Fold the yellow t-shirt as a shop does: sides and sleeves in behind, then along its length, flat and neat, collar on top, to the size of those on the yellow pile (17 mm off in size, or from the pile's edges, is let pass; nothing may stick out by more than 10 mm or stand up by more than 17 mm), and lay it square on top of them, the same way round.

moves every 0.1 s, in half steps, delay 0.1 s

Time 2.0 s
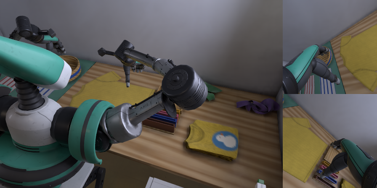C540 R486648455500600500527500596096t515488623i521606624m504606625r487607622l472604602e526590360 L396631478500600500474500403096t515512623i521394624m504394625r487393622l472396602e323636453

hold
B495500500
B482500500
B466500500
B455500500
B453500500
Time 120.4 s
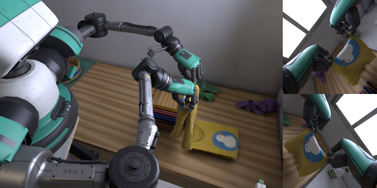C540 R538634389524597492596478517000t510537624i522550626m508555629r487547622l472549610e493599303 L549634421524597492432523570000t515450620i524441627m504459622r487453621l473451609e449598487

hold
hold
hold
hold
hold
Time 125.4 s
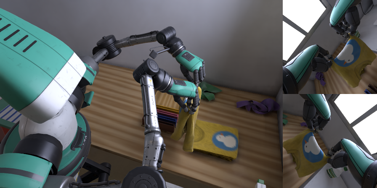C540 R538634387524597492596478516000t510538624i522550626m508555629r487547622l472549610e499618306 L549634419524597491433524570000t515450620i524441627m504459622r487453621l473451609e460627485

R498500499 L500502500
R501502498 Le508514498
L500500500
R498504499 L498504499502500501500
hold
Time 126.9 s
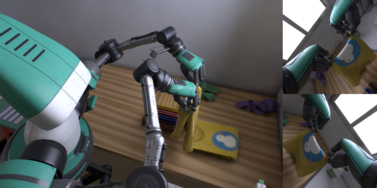C540 R538635389524597491596477516000t510538624i522550626m508555629r487547622l472549610e500620308 L550634421525596491433524570000t515449620i524441627m504459622r487453621l473451609e460630486

R500512528e494470519 L505514532
R501516526e494474519 L506516531500502500500
R502516524e493474517 L506516531499502497500
R502518524499500497500e492474518 L507518529
R502522522e493476517 L506522526
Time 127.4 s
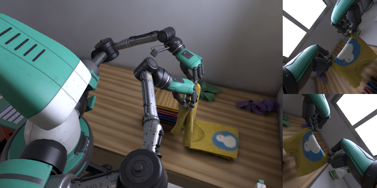C540 R539638396525596491596476515000t510538624i522550626m508555629r487547622l472549610e499612313 L551638430526596490434525571000t515449620i524441627m504459622r487453621l473451609e455630487

R500522516e493480512 L503522523499500497500
R499526511499500497500e497492510 L503526515
R499528506e501502507 L502528508499500497500
R501534503499500497500 L501534503499500497500
R501540498 L502538501499500497500
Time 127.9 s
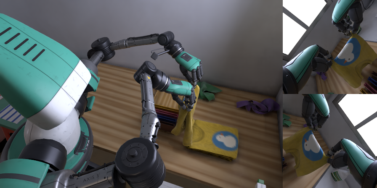C540 R540644401528596490595474515000t510538624i522550626m508555629r487547622l472549610e497609316 L552645435528596490435527571000t515449620i525441627m504459622r487453621l473451609e451630489

R502544497499500497500 L503542499499500497500
R505546496499500497500 L506544497497500496500
R507540495499500497500 L509540496497500496500
R513532493499500497500 L512532495499500497500
R524524490497500496500 L524522490499500497500
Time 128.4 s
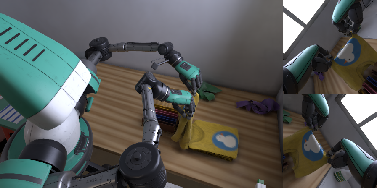C540 R541655400530595489595472515000t510538624i522550626m508555629r487547622l472549610e499614316 L554656434530595488435529571000t515449620i525441627m504459622r487453621l473451609e448630489

R534520485e507530488 L536518486499500497500
R540518481 L542518482
R543522481 L542520482
R538524485 L537522487
R533526486e504528489 L534526489
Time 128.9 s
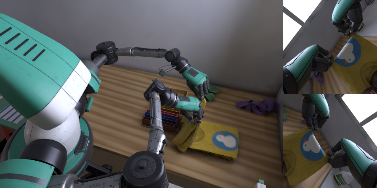C540 R550661397531594488594470515000t510538624i522550626m508555629r487547622l472549610e500619314 L563661431531594488436530571000t515449620i525441627m504459622r487453621l473451609e457635487

R531528485e505542487 L531528490
R531532485 L532528488
R531532485 L532528488499500497500
R531532485 L532528488
R530530487 L531528490
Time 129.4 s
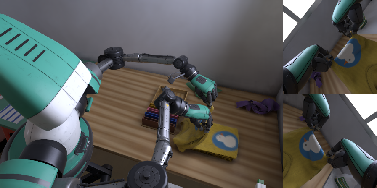C540 R559669394531594488594470515000t510538624i522550626m508555629r487547622l472549610e501627312 L572669428532594488436531571000t515449620i525441627m504459622r487453621l473451609e465640483

R531528485 L531528490
R531528485 L532528488e526508482
R531528485 L532528488
R530528487 L531524490
R530528487 L529526489
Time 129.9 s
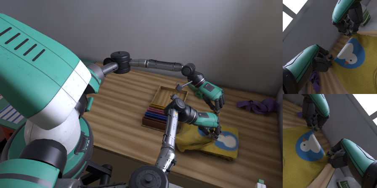C540 R567676391532594488594470515000t510538624i522550626m508555629r487547622l472549610e501631312 L580677425532594487436531571000t515449620i525441627m504459622r487453621l473451609e473643478

R530526487 L529524489
R530526487 L529522489
R528524486 L528522491
R527522488501500498500 L528520491
R526522490e497528501 L526520490
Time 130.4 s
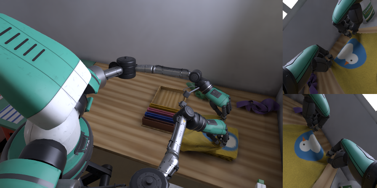C540 R575683388531594488594470515000t510538624i522550626m508555629r487547622l472549610e501635312 L588684422532594487436531571000t515449620i525441627m504459622r487453621l473451609e479647472

R525522489e496536503 L526518490
R525522489e495536502 L525518491
R525518489 L525518491
R523518488 L523518492
R523516488 L523514492
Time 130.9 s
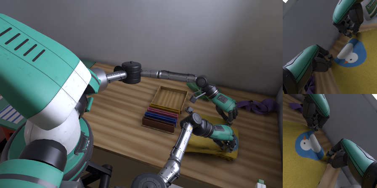C540 R582689385532594488594470515000t510538624i522550626m508555629r487547622l472549610e500642314 L595689419532594487436531571000t515449620i525441627m504459622r487453621l473451609e485650465

R521516491 L520512493
R519514490 L520512493
R517514491 L519512495
R517512491 L516510495
R510508494 L509506496
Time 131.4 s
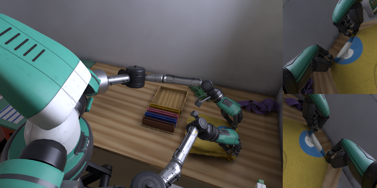C540 R588693383532594488594470515000t510538624i522550626m508555629r487547622l472549610e499644316 L600693417532594487436531571000t515449620i525441627m504459622r487453621l473451609e490652459

Rm497481490
R502504497 L502500501
L502500501
Rt510535483
hold
hold
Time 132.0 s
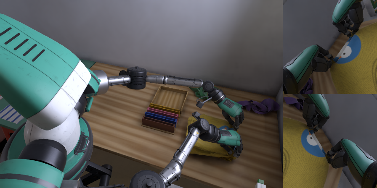C540 R589693383532594488594470515000t509538624i522550626m506555629r487547622l472549610e499644317 L601694417532594488436531571000t515449620i525441627m504459622r487453621l473451609e491652458

R497492498 L496486503
R491480500497500501500 L489472503501500498500
R486470501 L483464506
R479464504 L479462509
R475460509 L474458510500498500500
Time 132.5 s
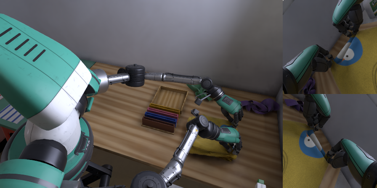C540 R587689383532594487594470515000t509538624i522550626m506555629r487547622l472549610e499643315 L599688417533594488436531571000t515449620i525441627m504459622r487453621l473451609e489651461

R471460511 L468458512e478476536
R466462511 L464462514501500503500
R464462512501500503500 L462462515
R460464514e503480490 L460464514501500503500
R457466515501500503500e502480492 L457466515501500503500
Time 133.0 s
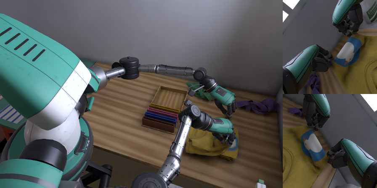C540 R578678386531594488594471515000t509538624i522550626m506555629r487547622l472549610e500639312 L590678421532594489436530570000t515449620i525441627m504459622r487453621l473451609e483646470

R458472513501500503500e501486494 L459470516501500503500
R463476513501500503500e501488498 L459474516501502503500
R465480513501500503500 L463482513502502505500
R471484511 L468486512
R484492505501500503500 L483490506
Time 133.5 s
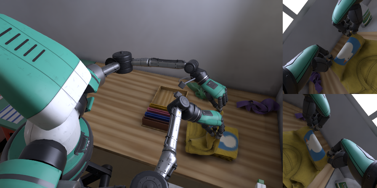C540 R568672390530595489595472515000t509538624i522550626m506555629r487547622l472549610e501635311 L580671424530595490435528571000t515449620i525441627m504459622r487453621l473451609e475642477

R493498501
R498500499499500502500
hold
L499498502
hold
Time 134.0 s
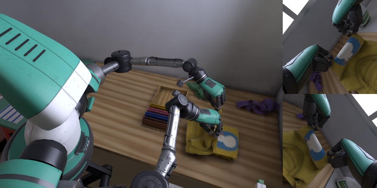C540 R566671391529595489595473515000t509538624i522550626m506555629r487547622l472549610e501635311 L579671425529595489435528571000t515449620i525441627m504459622r487453621l473451609e473641478

R498490499e497508501 L497490501e498498499
R498476499e491512504 L498478499e498496495
R498464499501500498500e484506507 L500462500501500498500e499488490
R498454499e481494510 L499452502e497478489
R497446501e481488513 L497444501e498474487
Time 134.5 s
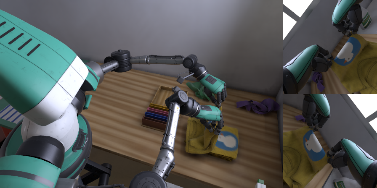C540 R566665391529595489595473515000t509538624i522550626m506555629r487547622l472549610e499636312 L579665425530595490435528571000t515449620i525441627m504459622r487453621l473451609e473640477

R497448501e481484513 L497448501e500474488
R500458500e483480509 L500458500500500500500e500472488
R501460498e484476507 L503460499e499470490
R500460500e486474508 L502460501e499470490
R500462500e486474508 L500462500e499470490
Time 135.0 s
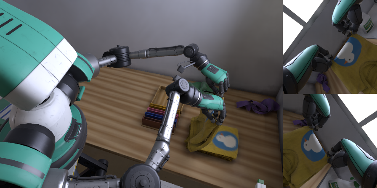C540 R566652391529595489595472515000t509538624i522550626m506555629r487547622l472549610e495631315 L579652425530595489435528571000t515449620i525441627m504459622r487453621l473451609e473633474

R498462499e486474508 L500462500e499470490
R498462499e486474508 L500460500e499470490
R500460500e485474510 L500460500e500470488
R500460500e485474510 L502460501e500468488
R500460500e485474510 L500460500e500468488
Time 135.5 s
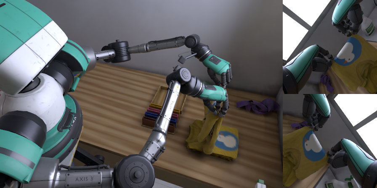C540 R566642391529595489595473515000t509538624i522550626m506555629r487547622l472549610e491624318 L579641425530595489435528571000t515449620i525441627m504459622r487453621l473451609e473624471

R500462500e484476512 L500462500e500470488
R500466500e483480514 L500464500e501472487
R499476497e483486514 L500476500e498480487
Re486502513 L500490500e500494488
Le501504494
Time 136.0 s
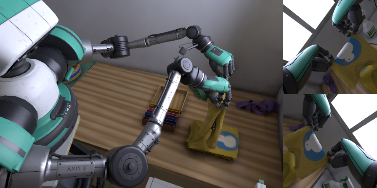C540 R566633391529595489595473515000t509538624i522550626m506555629r487547622l472549610e487617322 L579633425530595489435528571000t515449620i525441627m504459622r487453621l473451609e473617468

L502502501
R503496499500500500500
hold
R498496499
hold
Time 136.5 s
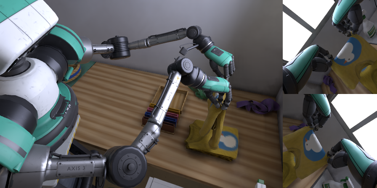C540 R567634391529595489595473515000t509538624i522550626m506555629r487547622l472549610e486619322 L579634425529595489435528571000t515449620i525441627m504459622r487453621l473451609e473618467

hold
hold
hold
hold
hold
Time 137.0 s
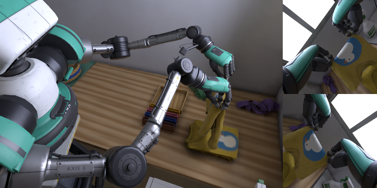C540 R566634391529595489595473515000t509538624i522550626m506555629r487547622l472549610e486619322 L579633425529595489435528571000t515449620i525441627m504459622r487453621l473451609e473618467

hold
hold
hold
hold
hold
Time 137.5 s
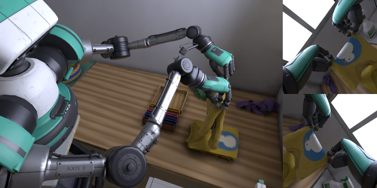C540 R566634391529595489595473515000t509538624i522550626m506555629r487547622l472549610e486618322 L579633425530595489435528571000t515449620i525441627m504459622r487453621l473451609e473618467

hold
hold
hold
hold
hold
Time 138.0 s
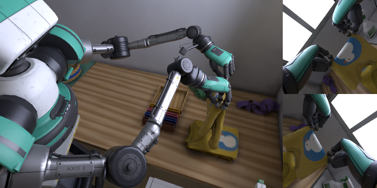C540 R566634391529595489595473515000t509538624i522550626m506555629r487547622l472549610e486618322 L579633425530595489435528571000t515449620i525441627m504459622r487453621l473451609e473618467

hold
hold
hold
hold
R501490498500496500500 L497494498500496500500
R504482497502492501500e507488488 L493488496499492502500
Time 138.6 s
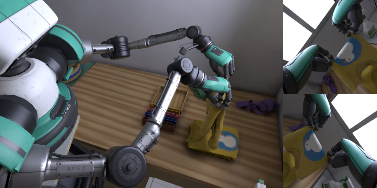C540 R566634391529595489595473515000t509538624i522550626m506555629r487547622l472549610e486618322 L579633425529595490435528571000t515449620i525441627m504459622r487453621l473451609e473617467

R503478495502490501500e511484481 L491482495499490502500
R502476492500490500500e512482479 L491478495500490500500
R503476490500490500500e510484478 L491476495500490500500
R505474491500488500500e509482480 L491474495500490500500
R504474493500488500500e509480480 L493474496500490500500
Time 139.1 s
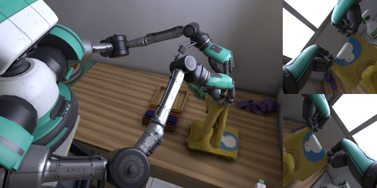C540 R568629390530595492594473522000t509538624i522550626m506555629r487547622l472549610e488615318 L577629424530595491429528565000t515449620i525441627m504459622r487453621l473451609e472616469

R504476493500490500500e509480480 L493476496500490500500
R504480493500492500500e507482483 L492480498500490500500
R504484493500492500500e506484485 L492482498
L497488498500496500500
hold
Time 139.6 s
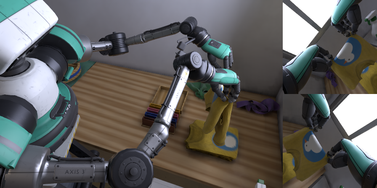C540 R569623388530595494591473531000t509537624i522550626m505555629r487547622l472549610e490610313 L575623423530595494424528559000t515449620i525441627m504459622r487453621l473451609e471614471

R500498500
hold
hold
hold
B499500505
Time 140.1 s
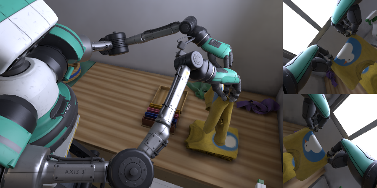C540 R569623388530595494591473531000t509537624i522550626m505555629r487547622l472549610e490609313 L575623423530595494423528558000t515449620i525441627m504459622r487453621l473451609e471614470

B497500516
B494500529
B491499540
B489499550
B488499560
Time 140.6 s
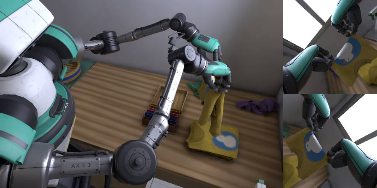C540 R563623402531595497588473540000t509537624i522550626m505555629r487547622l472549610e492610319 L566623438531595497418528550000t515449620i525441627m504459622r487453621l473451609e460614474

B486499568
B485499573
B484499577
B484498578
R497498498 B484498577
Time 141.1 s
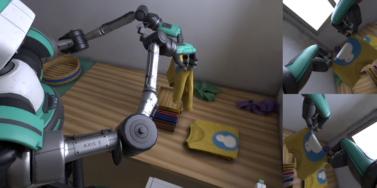C540 R540623438530595505574473562000t510537624i522550626m505555629r487547622l472549610e493609338 L533623473530595505408528527000t515449620i525441627m504459622r487453621l473451609e423614480

Lm501502498 B484499574
B485499569
B487499562
L501500498502500501500 B489499554
L503500499 B491500543
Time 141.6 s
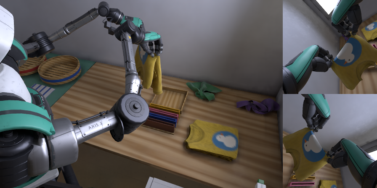C540 R508622465528595513556473578000t510537624i522550626m505555629r487547622l472549610e489610357 L493623497528595513404528503000t516449620i525441627m505460621r487453621l473451609e384614476

B494500531
B497500519
B499500509
B499500510
B499500521
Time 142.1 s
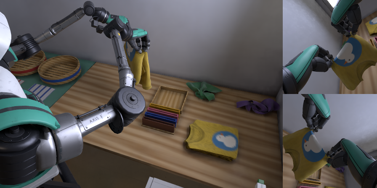C540 R497623473527595515549473583000t511537624i522550626m505555629r487547622l472549610e486610364 L480623503527595516404528495000t516449620i525441627m505460620r487453621l473451609e370614472

B500500535
B500501548
B499501559
B499502566
B500502572
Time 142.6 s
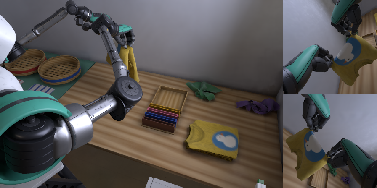C540 R476623487524595520535473590000t511537624i522550626m505555629r487547622l472549610e484610377 L453623515523595520406528479000t516449620i525441627m505460620r487453621l473451609e353614467

B500501575
B499501575
B499501571
B499501565
B500501556
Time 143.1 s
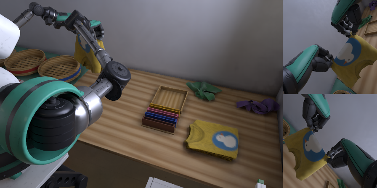C540 R438623503518595525509473596000t511537624i522551626m505555629r487547622l472549610e474610399 L409623524517595525415528455000t516449620i525441627m505460620r487453621l473451609e324614450

B500501545
B500501533
B500501519
hold
hold
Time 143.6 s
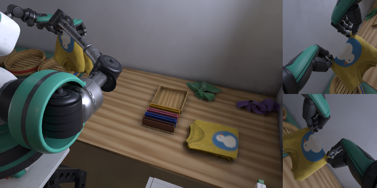C540 R418623507515595527497473596000t512537624i522551626m505555629r487547622l472549610e467610410 L387623524514595527422528444000t516449620i525441627m505460620r487453621l473451609e311614439

hold
hold
hold
hold
hold
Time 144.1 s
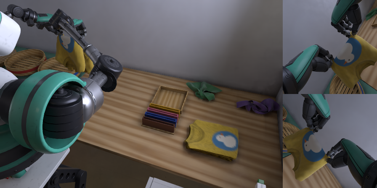C540 R418623507514595527497473596000t512537624i522551626m505555629r487547622l472549610e467610410 L387623524514595527422528444000t516449620i525441627m505460620r487453621l473451609e311614438

hold
hold
hold
hold
hold
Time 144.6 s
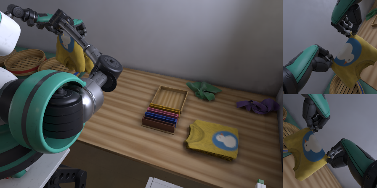C540 R419623507514595527497473596000t512537624i522551626m505555629r487547622l472549610e467610410 L387623524514595527422528444000t516449620i525441627m505460620r487453621l473451609e311614439

R513500505e512490500 L514498503
R528500511501498498500e524482498 L530498508501500498500
R541500516503498499500e527486497 L542500512503498499500
R548502518503498499500 L547502515503498499500
R549504518503498499500 L548502518503498499500
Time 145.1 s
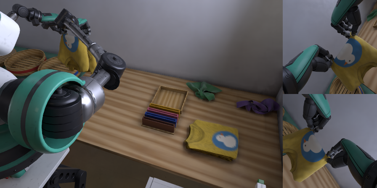C540 R425623510515595528496472596000t512537624i522551626m505555629r487547622l472549610e470607409 L394623526514595528422529444000t516449620i525441627m505460620r487453621l473451609e315615441

R553504520503498499500 L550502517504498497500
R555504520503496499500 L555504517504496497500
R558506519503496499500 L557506516504496497500
R561508518504498497500 L560508515505498498500
R564510517504498497500 L560510515505498498500
